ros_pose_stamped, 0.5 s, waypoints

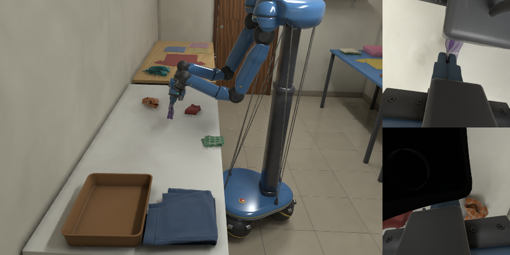R 589 -30 161, 32 1 -95, 94 13 32, 3. L 578 51 164, 35 -36 -86, -94 -14 -32, 4. Base. Camera 394 1942 950, 3 -89 -45, -100 -4 2
right_pose: {position: {x: 0.5886, y: -0.0303, z: 0.1609}, orientation: {x: 0.649, y: 0.744, z: 0.109, w: 0.119}}
right_gripper: {position: 0.0028}
left_pose: {position: {x: 0.5782, y: 0.0507, z: 0.1641}, orientation: {x: 0.709, y: -0.655, z: 0.261, w: 0.015}}
left_gripper: {position: 0.0044}
base: {forward: 0.0000, left: 0.0000, turn_left: 0.000}

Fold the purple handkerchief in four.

right_pose: {position: {x: 0.5895, y: -0.0400, z: 0.1625}, orientation: {x: 0.695, y: 0.694, z: 0.133, w: 0.133}}
right_gripper: {position: 0.0023}
left_pose: {position: {x: 0.5903, y: 0.0447, z: 0.1657}, orientation: {x: 0.656, y: -0.707, z: 0.266, w: 0.000}}
left_gripper: {position: 0.0057}
base: {forward: 0.0000, left: 0.0001, turn_left: 0.000}
